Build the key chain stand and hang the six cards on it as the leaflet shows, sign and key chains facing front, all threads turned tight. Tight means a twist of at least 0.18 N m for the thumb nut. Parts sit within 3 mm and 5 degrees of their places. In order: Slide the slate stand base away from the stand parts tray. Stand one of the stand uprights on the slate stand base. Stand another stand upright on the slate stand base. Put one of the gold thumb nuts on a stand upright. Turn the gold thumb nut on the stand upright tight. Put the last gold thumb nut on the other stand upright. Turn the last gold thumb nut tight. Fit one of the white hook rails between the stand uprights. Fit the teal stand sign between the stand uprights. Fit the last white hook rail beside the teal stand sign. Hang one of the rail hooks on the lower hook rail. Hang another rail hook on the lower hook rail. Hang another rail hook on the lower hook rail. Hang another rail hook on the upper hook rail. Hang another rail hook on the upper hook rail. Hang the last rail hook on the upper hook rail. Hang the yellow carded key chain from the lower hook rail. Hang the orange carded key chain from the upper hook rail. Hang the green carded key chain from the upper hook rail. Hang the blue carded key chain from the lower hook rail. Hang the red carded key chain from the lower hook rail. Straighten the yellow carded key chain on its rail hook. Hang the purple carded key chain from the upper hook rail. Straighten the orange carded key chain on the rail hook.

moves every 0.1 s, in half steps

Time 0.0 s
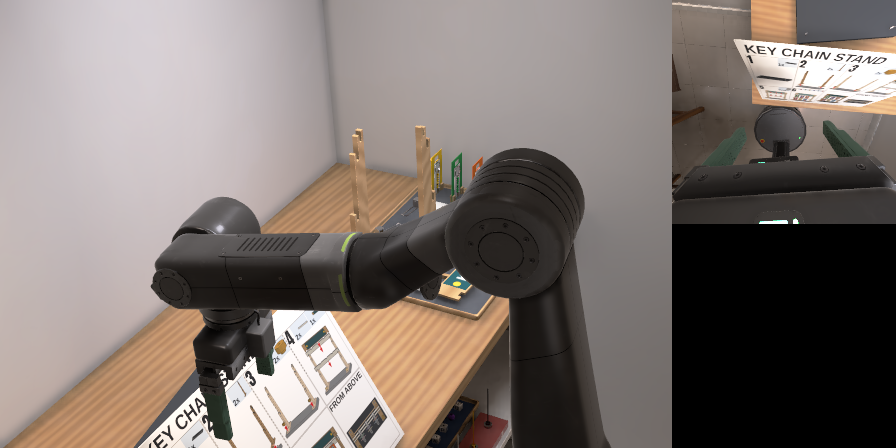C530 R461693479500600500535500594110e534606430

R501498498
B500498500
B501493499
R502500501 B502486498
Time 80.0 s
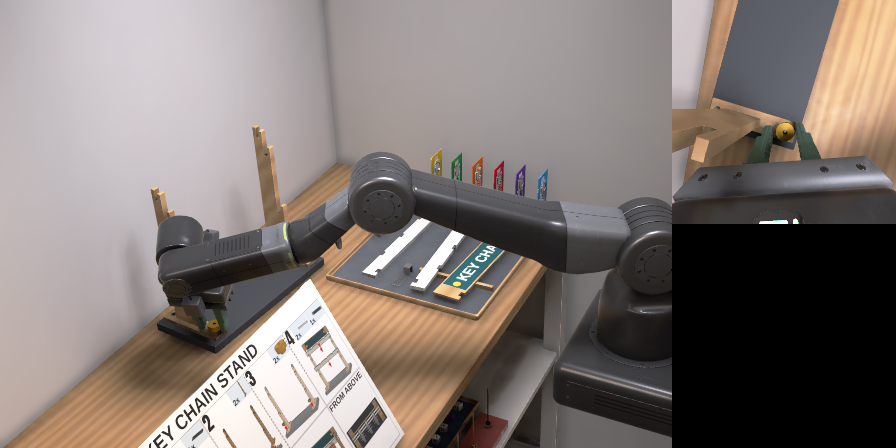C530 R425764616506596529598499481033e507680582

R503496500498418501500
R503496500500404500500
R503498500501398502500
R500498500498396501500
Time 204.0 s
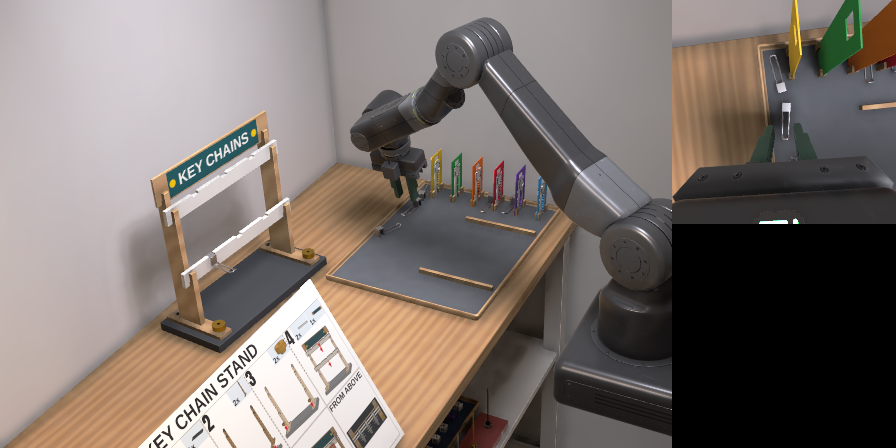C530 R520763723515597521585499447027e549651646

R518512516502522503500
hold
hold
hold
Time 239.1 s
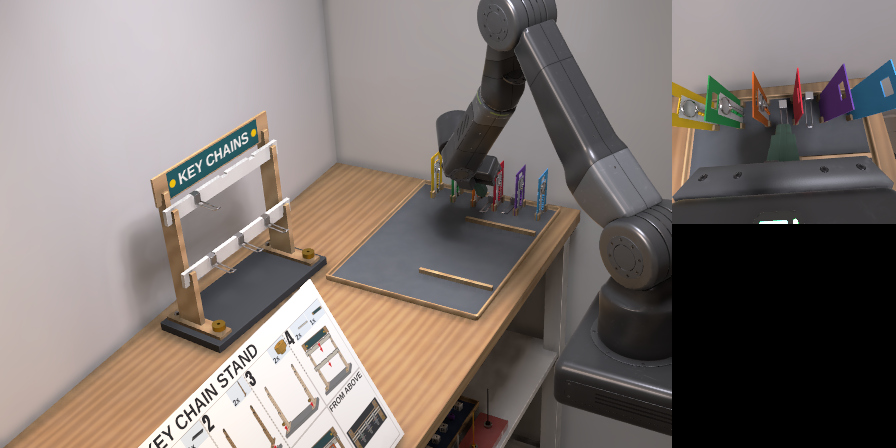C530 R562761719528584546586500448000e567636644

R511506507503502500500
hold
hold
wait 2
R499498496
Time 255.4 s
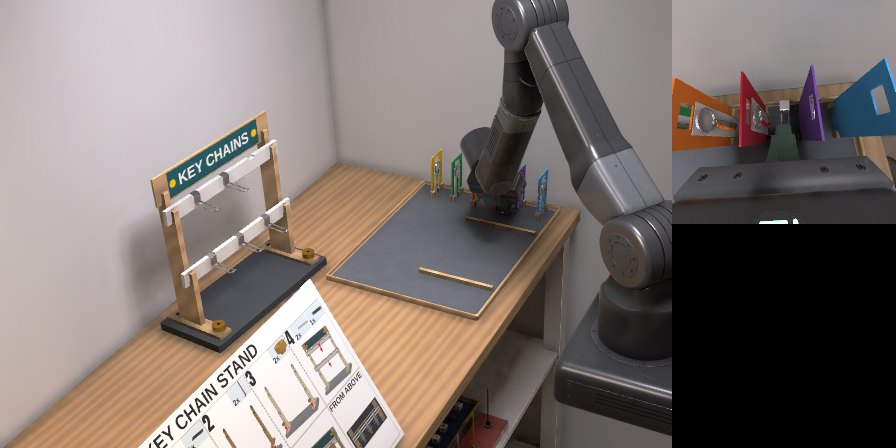C530 R574770718528584547586500449000e573640653

R498500494
R494500489
R490500480
R486500476500502500500
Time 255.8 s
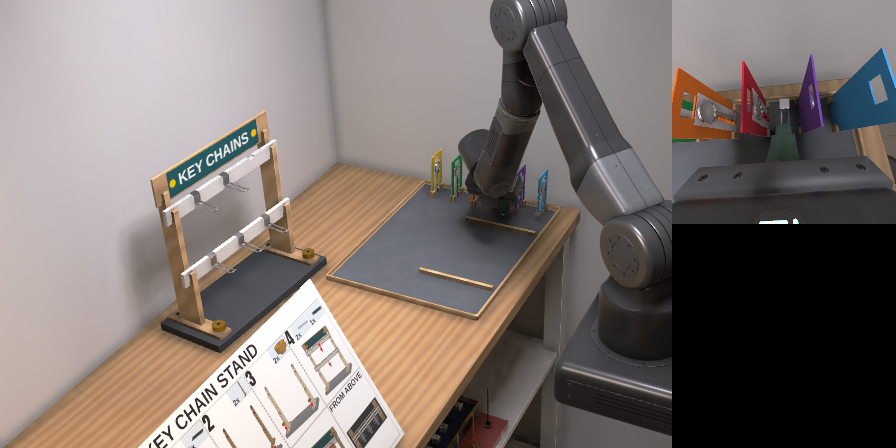C530 R573770716528584547586500449000e572640652

R486500473
R486500473
R485500471
R485500471
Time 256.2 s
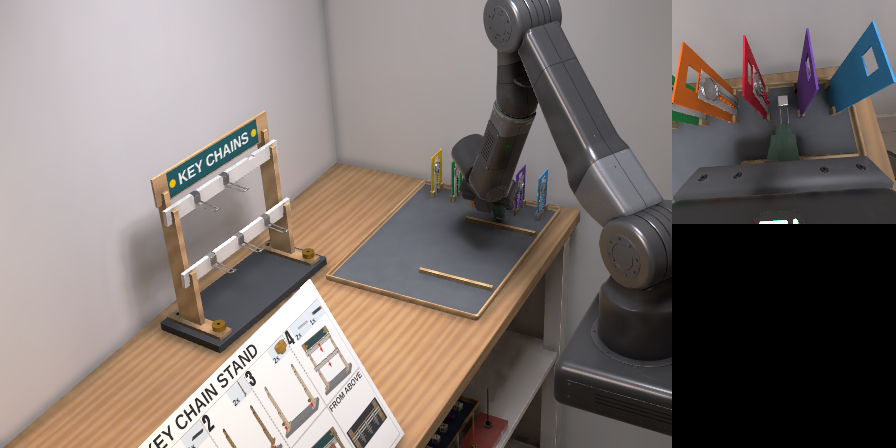C530 R569770710528584547586500448000e570639649

R487500474
R488500479
R492502486
R497500492
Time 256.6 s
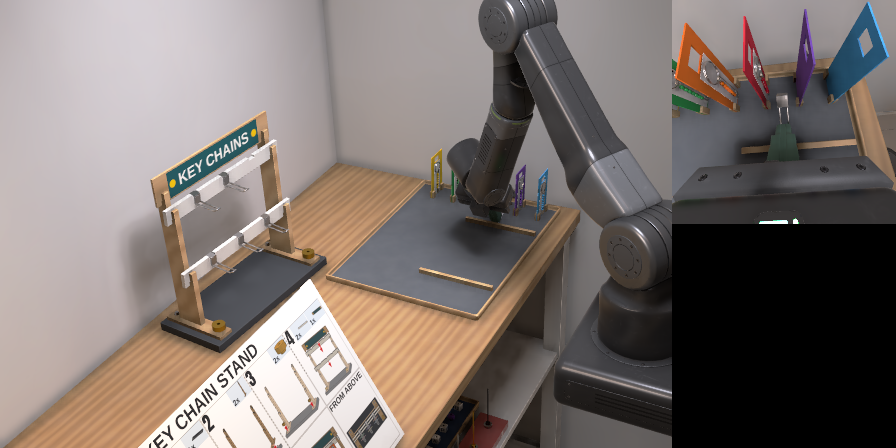C530 R567770707528584547586500448000e567638648

hold
hold
hold
R500498497
R500496497
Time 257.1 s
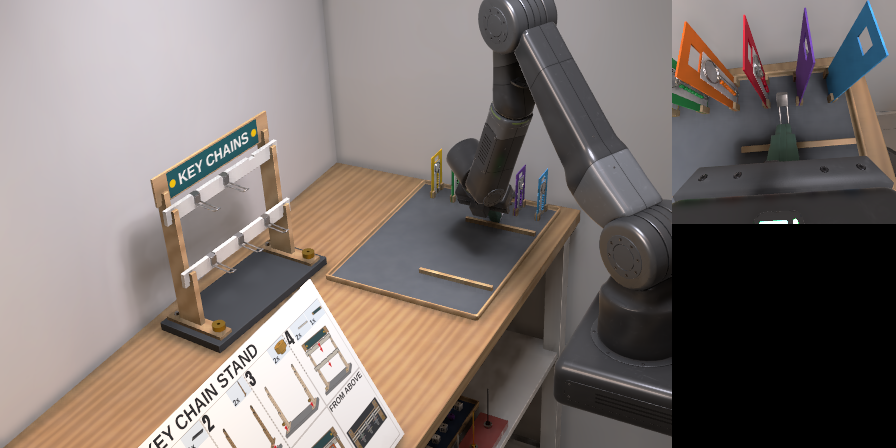C530 R567770707528584547586500448000e567638647

R500494497
R502490499
R505490503
R507492509
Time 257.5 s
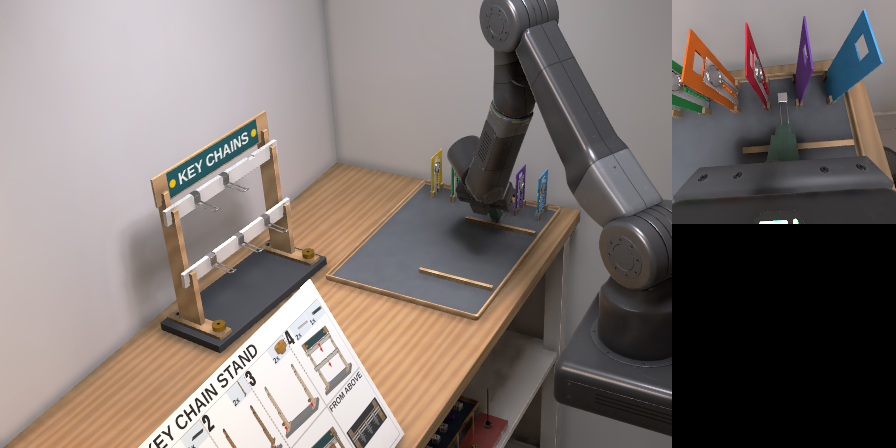C530 R567769707528584546586500448000e568637647

R512496516
R514500522
R515504519
R509506511
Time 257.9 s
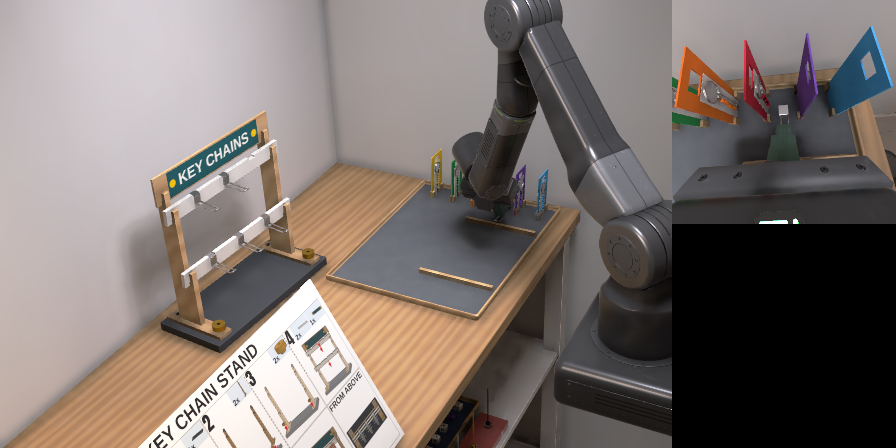C530 R570770712528584546586500448000e570638649

R505506503
R503506500
R500504497
R499502496
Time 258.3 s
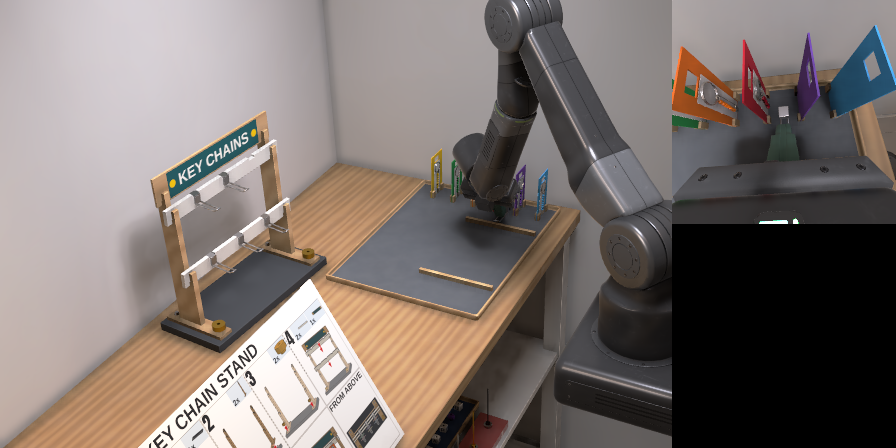C530 R570770712528584547586500448000e570639650

R498502491
R496502488
R494502487
R494502487
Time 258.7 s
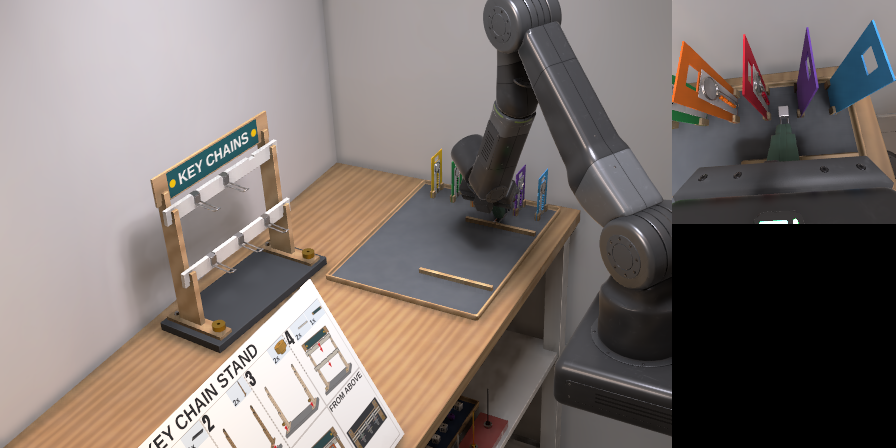C530 R569770711528584547586500448000e569639649

R496504488
R497502490
hold
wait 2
R498502494
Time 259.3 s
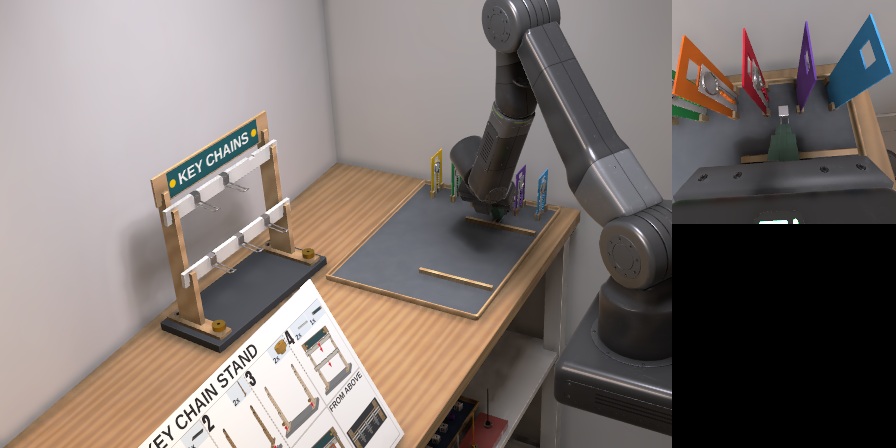C530 R569770710528584547586500448000e569639649

R497500492
R498494494
R499486496498500501500
R502476499495500504500
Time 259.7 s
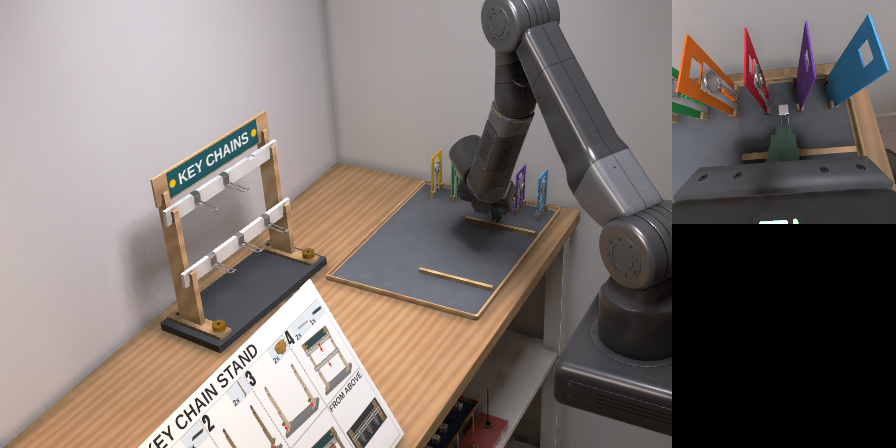C530 R568770709528584547586500448000e569638648

R503472500491500507523
R507478502481502512500
R508488504476502514500
R504492505474500515500
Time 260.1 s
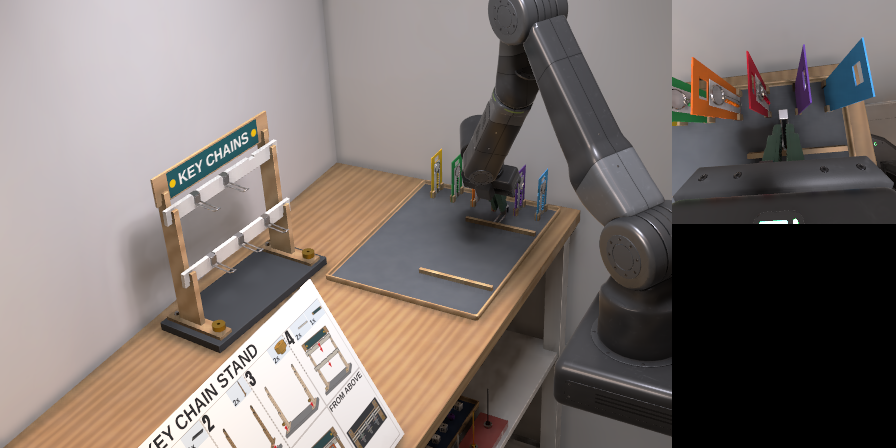C530 R569765710522591536585500448017e571634645

R501494502476500514500
R502496499482500509500
R502496499489500506500
R500498497495500504500
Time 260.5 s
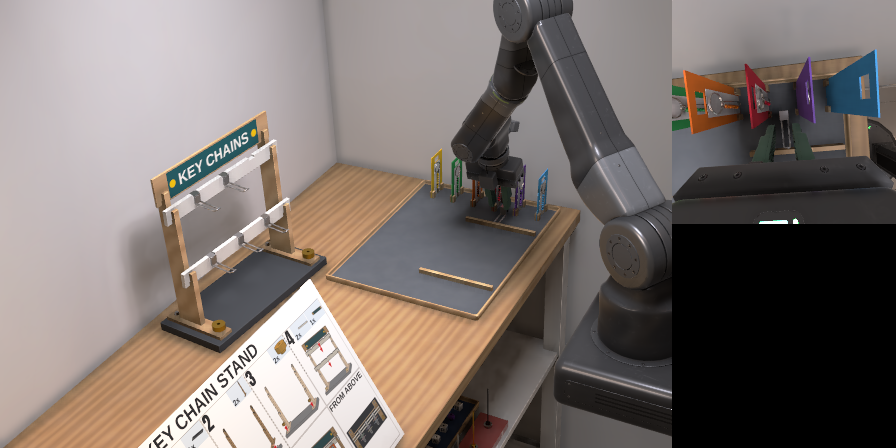C530 R569764711514596524585500448023e573633645

R502498496
hold
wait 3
R499498496
hold
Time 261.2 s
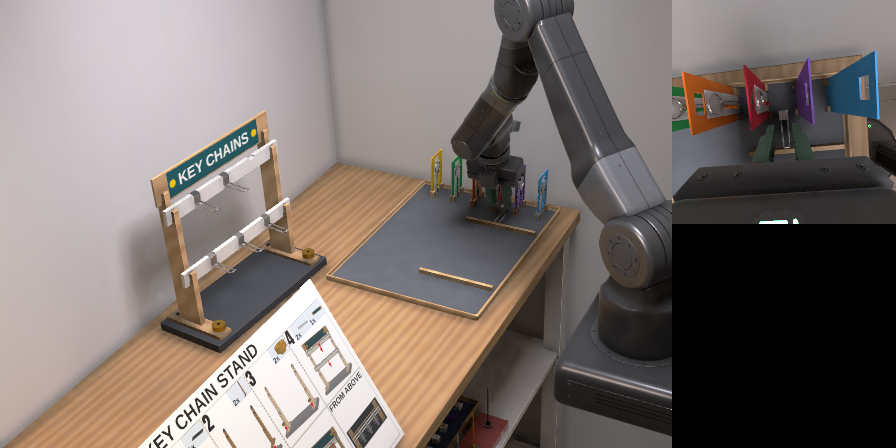C530 R569764710513597522585500448023e574633645

R499496496
hold
hold
hold
R504516499
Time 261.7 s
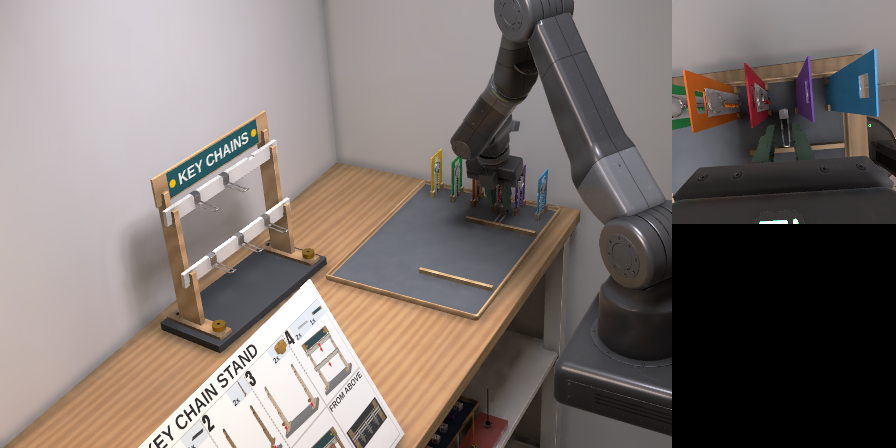C530 R569764710513597522585500448023e573633645

R507530502
R507534505
R504528505
R503516500
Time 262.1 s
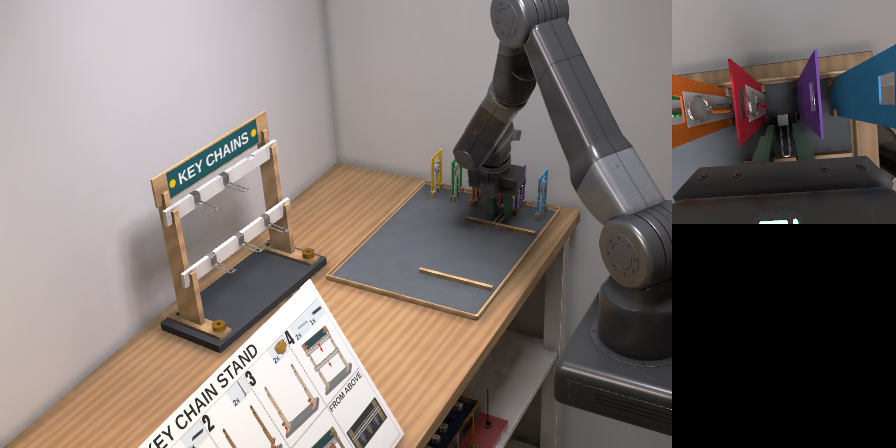C530 R570771711514597522585500448023e572637649

hold
R500498497498500501500
R500498497498500501477
hold
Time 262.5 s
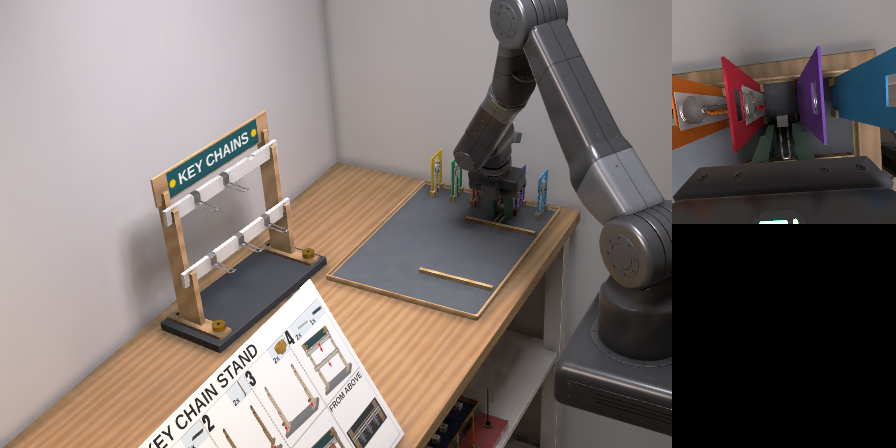C530 R570772711513597521585500448023e572638650

hold
hold
hold
hold
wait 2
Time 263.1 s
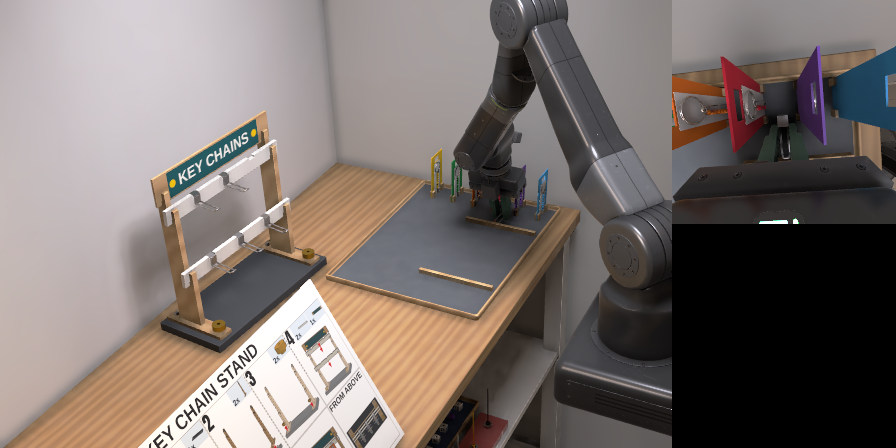C530 R570772711513597521585500448013e572638650

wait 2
R500484497
R498466497500498500500
R479448489500490500500
R454440480499482498500
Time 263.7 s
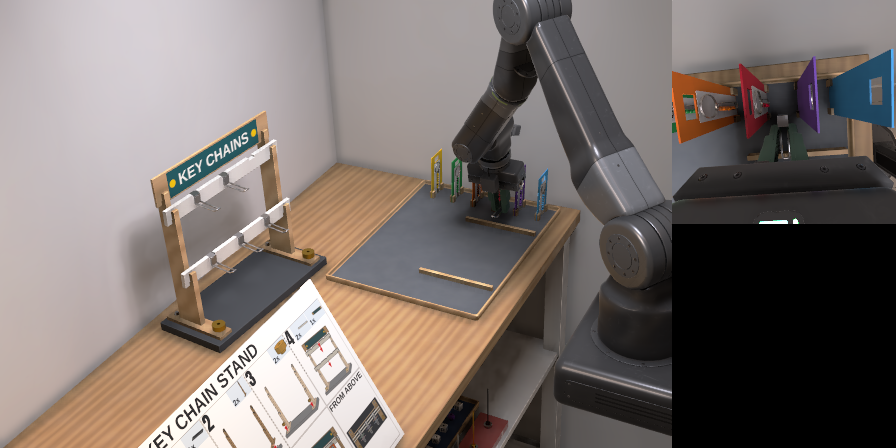C530 R568766711512597522587500450013e573634646

R421436468497472500500
R399436459496464501500
R390438454494460502500
R389438455494460502500
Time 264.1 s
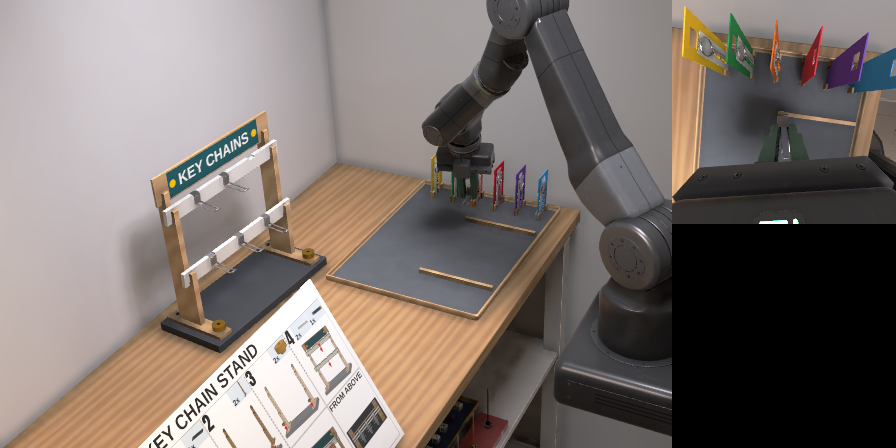C530 R549752703507597522596499473013e569627634

R389438455496460501500
R389438455496458501500
R390438454497458502500
R389438455497460502500
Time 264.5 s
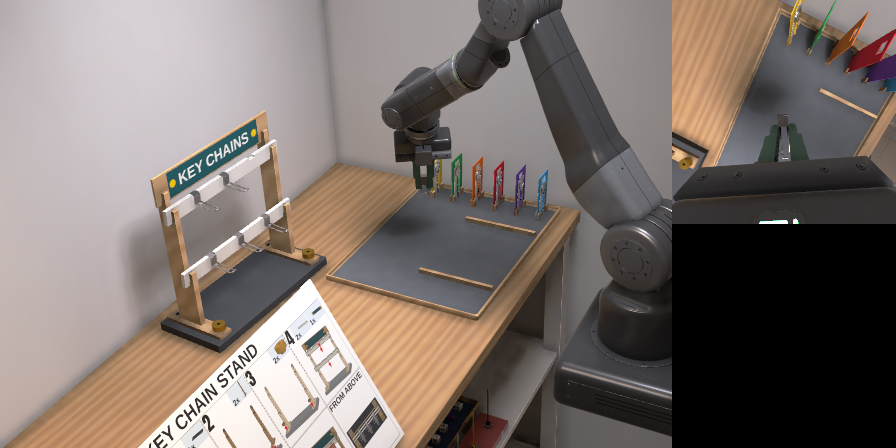C530 R525739694500598520600499503013e565623623

R389438455497460502500
R389438455500458503500
R389438455501458504500
R389438455501460504500
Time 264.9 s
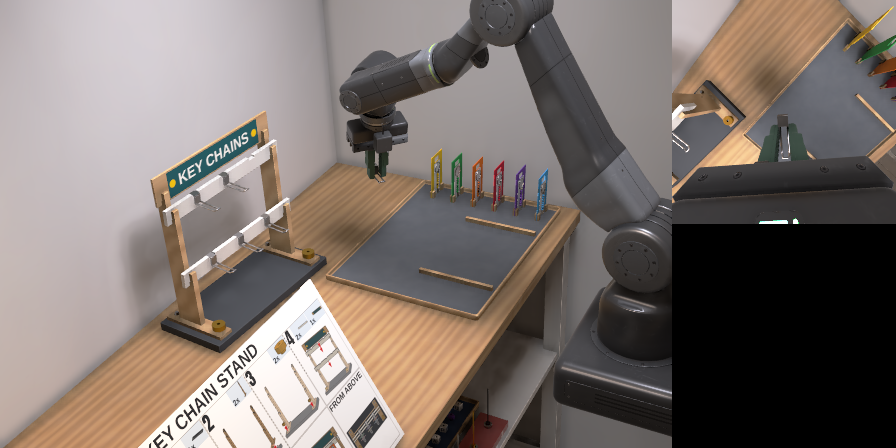C530 R501726685493598519595501533013e560622616

R390438457502460503500
R391438456502458503500
R390438454502458503500
R389438455505460503500
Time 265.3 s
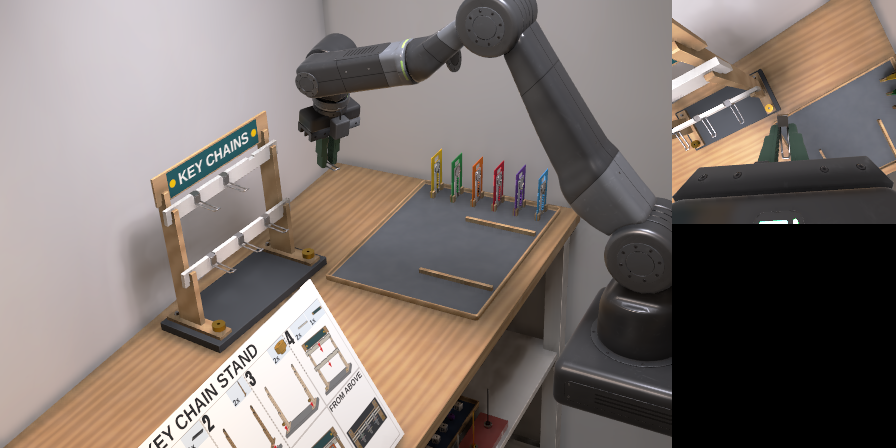C530 R480715677487598517583501556013e553624611

R390438457505460503500
R395442460504462505500
R409460475504470505500
R426480490502478503500
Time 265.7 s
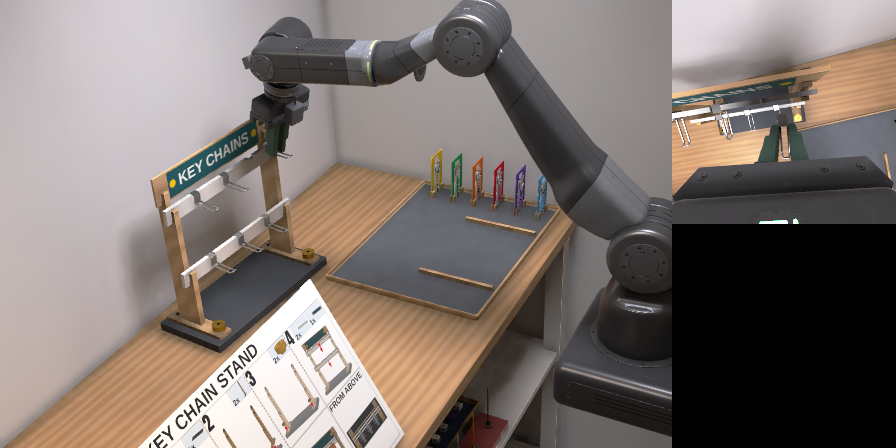C530 R455702668479597516562501579013e543631608

R450496501
R473504508
R492504509
R501502504
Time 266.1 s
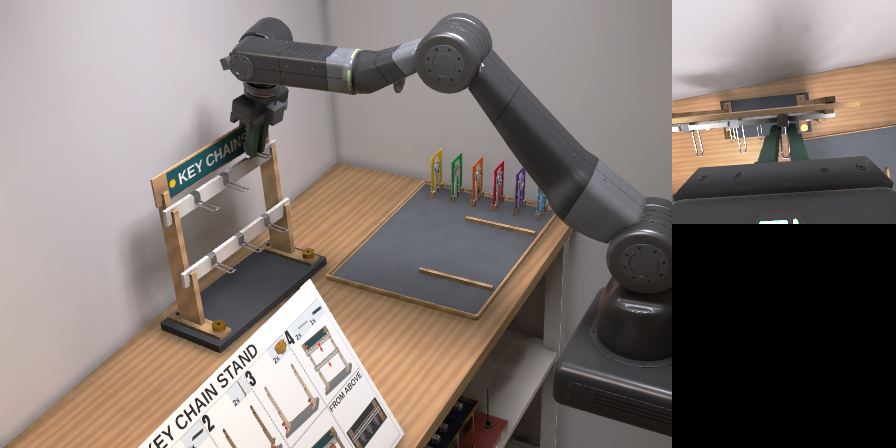C530 R447702669478596515558501581013e538637610

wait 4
R503498500
hold
R503498500
R503498500
hold
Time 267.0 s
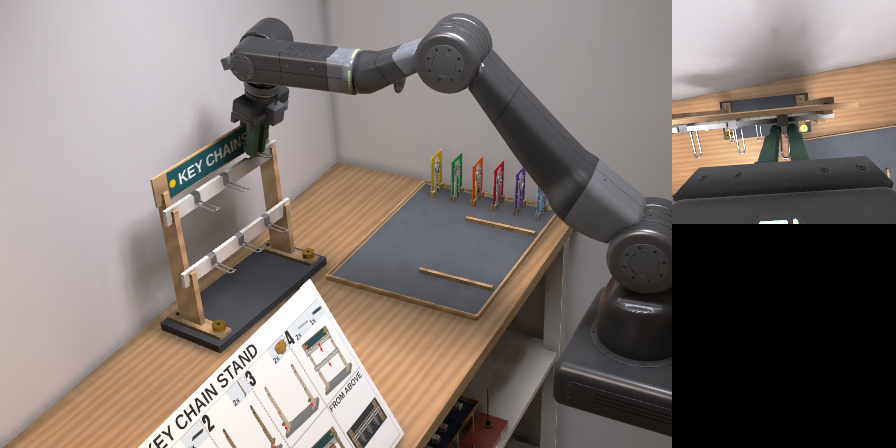C530 R447703669478596515558501581013e538637610

hold
R503502498500498500500
R503506498502496499500
R502510499
R502514499501498502500
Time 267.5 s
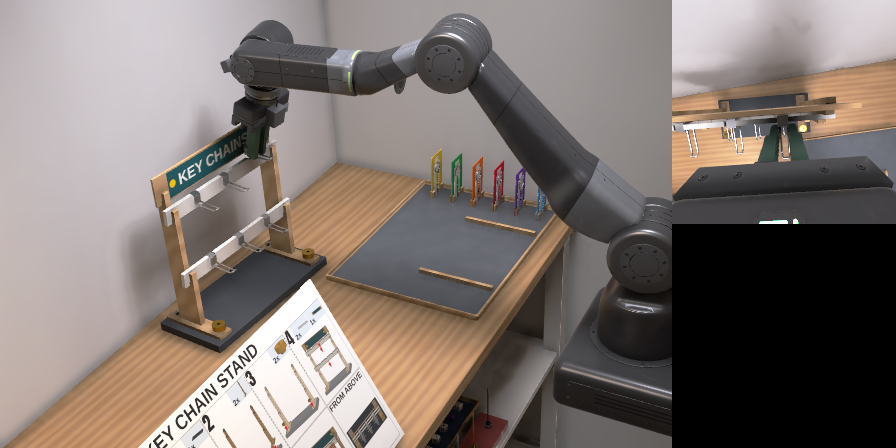C530 R447704669478597515557500582013e538637610

R503516500501498502500
R504514499
R503516500
R501518502
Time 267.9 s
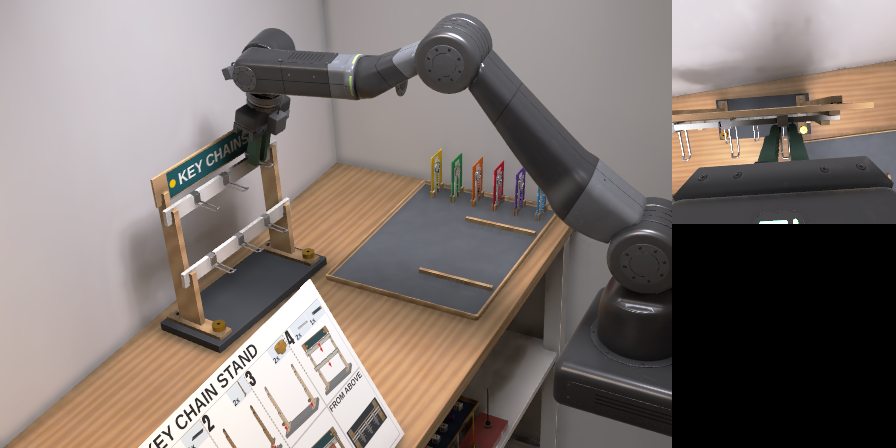C530 R447708669478596515556500583013e538637610

R502512499
R502508499
hold
hold
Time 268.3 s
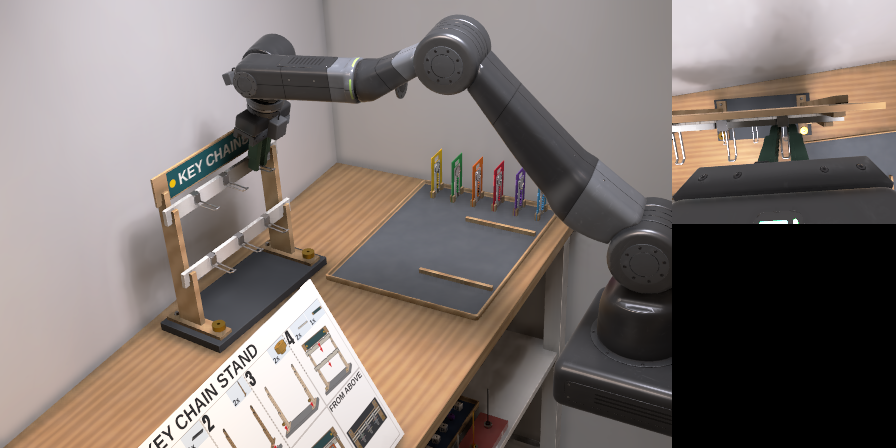C530 R447710669478596515556500583013e537637610

hold
R503500500500500500511
hold
hold
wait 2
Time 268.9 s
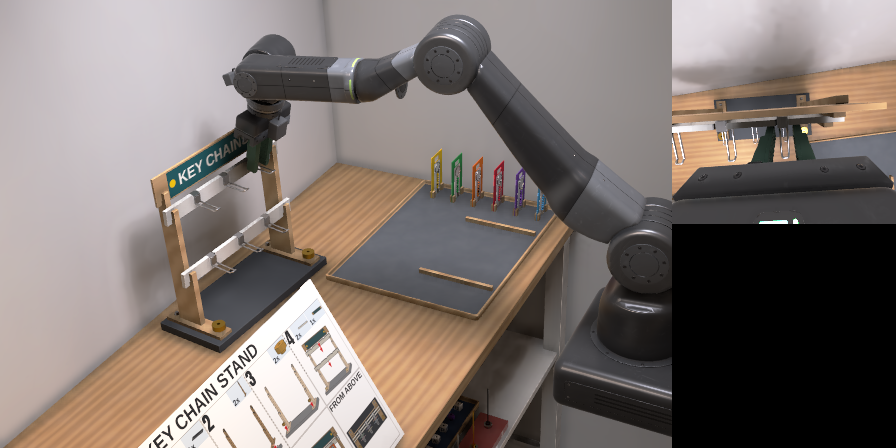C530 R447710669478596515556500583024e537637611

hold
R502496499
hold
hold
hold
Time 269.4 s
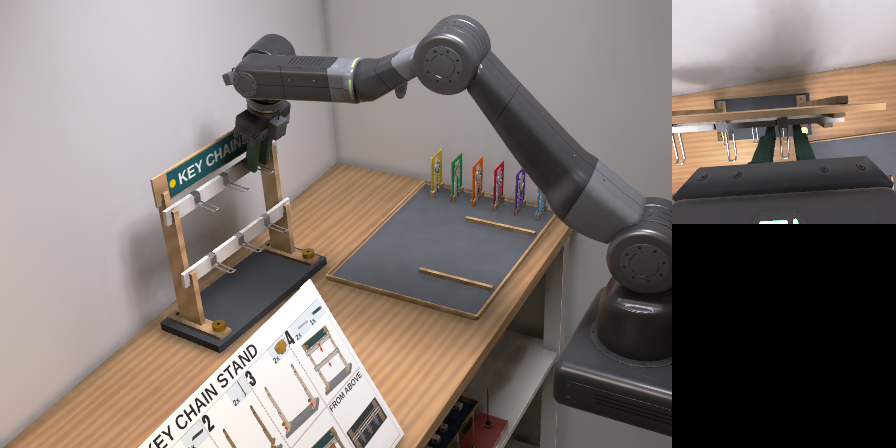C530 R447710669478596515556500583024e537637611

R512482499
R527468502500500500540
R559476517
R590498536
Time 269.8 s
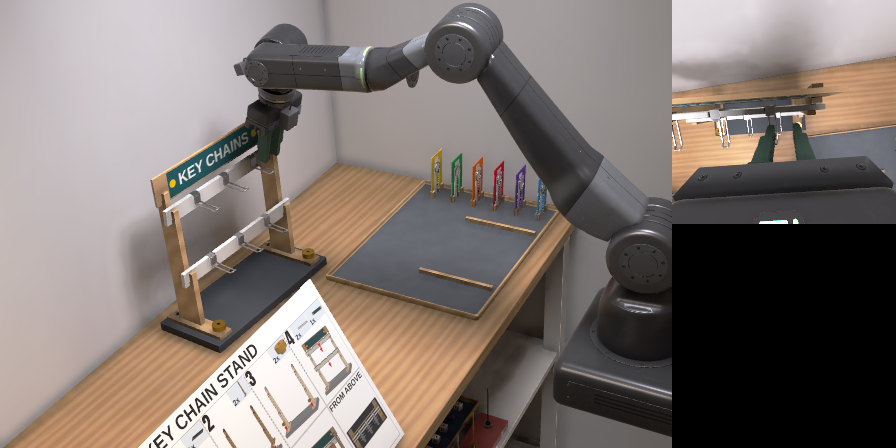C530 R456706672478596515556500583024e542633610

R608512550
R612520555499500498500
R611526558
R609530562498498497500
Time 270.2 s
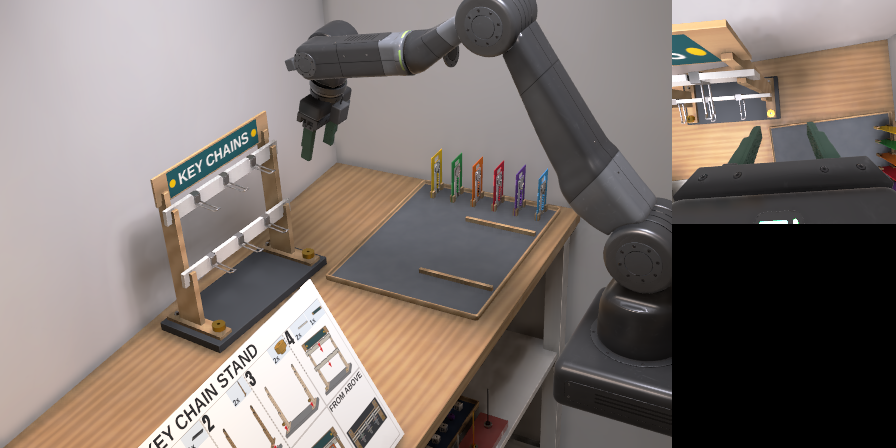C530 R479711684478596514556500583064e554625614

R606534564
R600538566
R599540567503498500500
R598542570502496503500
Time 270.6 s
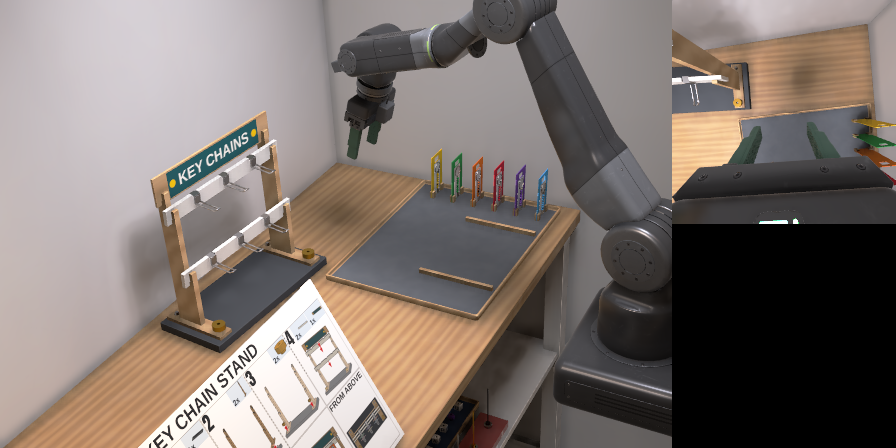C530 R500720698478596514554500584064e562623621

R597542571505496506500
R592544572507498509500
R588546573507498512500
R585548576508498514500
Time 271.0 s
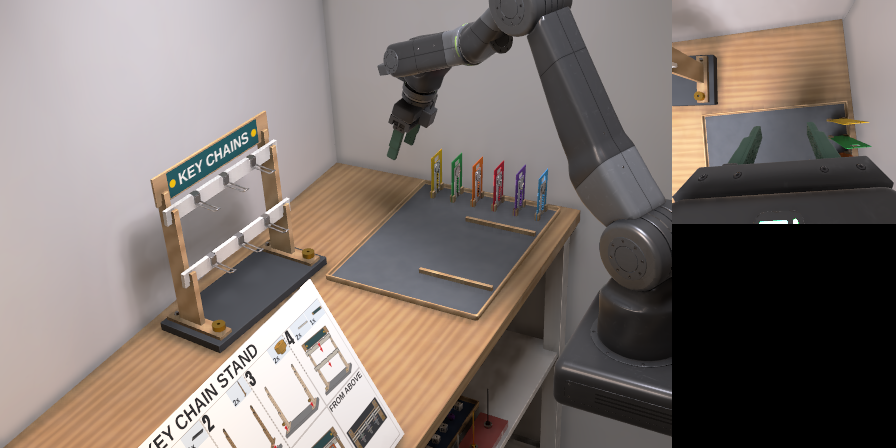C530 R517728712471594517552501585064e570625631

R582550578511498517500
R579554581514500517500
R575554583514500517500
R567556579512498519500
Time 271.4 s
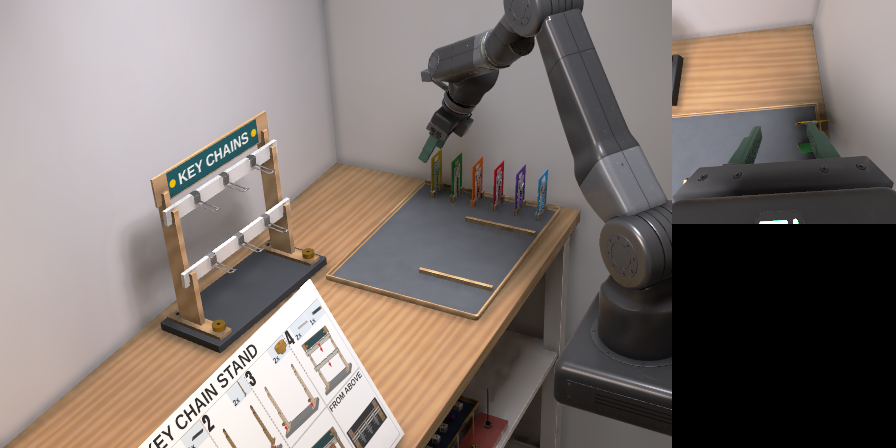C530 R536741732458587525551500586064e577630644

R550552567510498515500
R530546551507500509500
R513526526504500505500
hold
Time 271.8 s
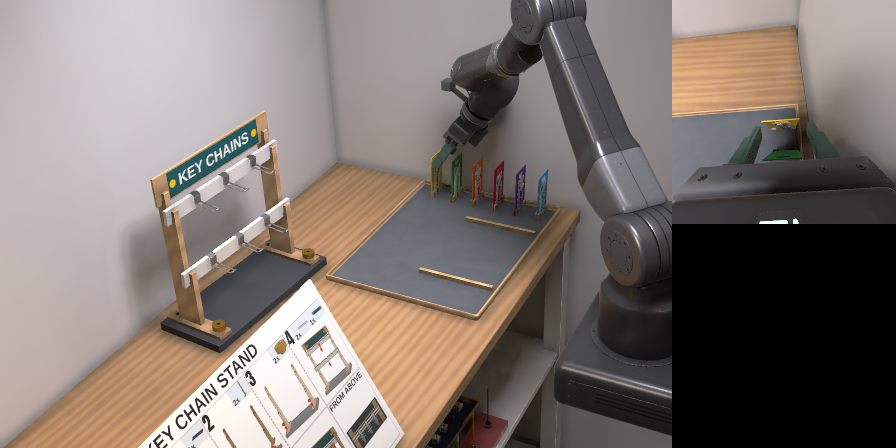C530 R541750741452583528551501586064e581639655

hold
hold
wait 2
R499498496
hold
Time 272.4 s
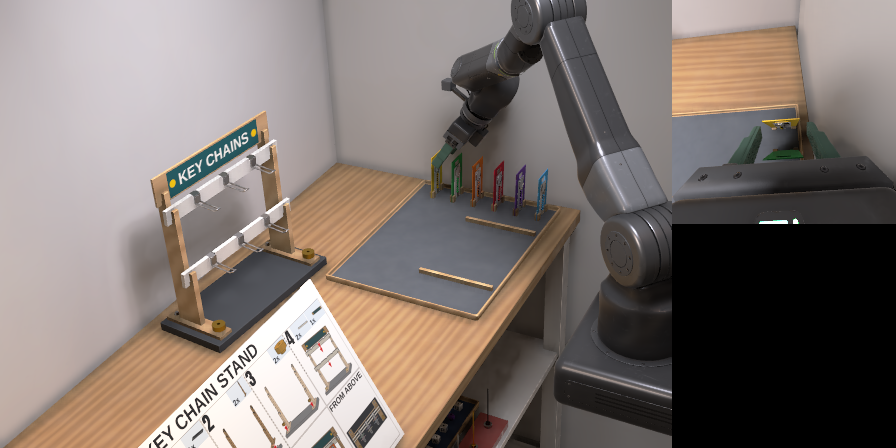C530 R541750741452583528551501586064e581639655

hold
hold
R496506498501500502500
R490514500
R482524504
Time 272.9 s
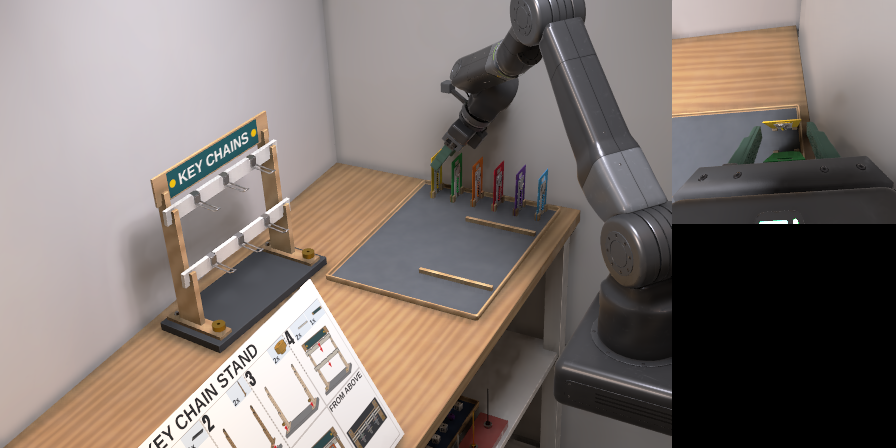C530 R540751741451583528551500586064e581640656

R479528506
R484524505
R491514502
R497504500
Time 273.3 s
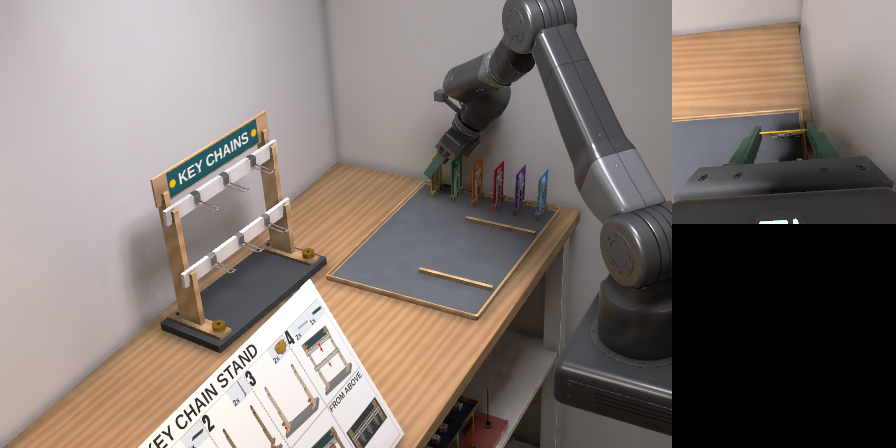C530 R537756743451583528551501586064e578644658

hold
hold
R500498497502500499460
R500498497502500499460
R500498497500500500460
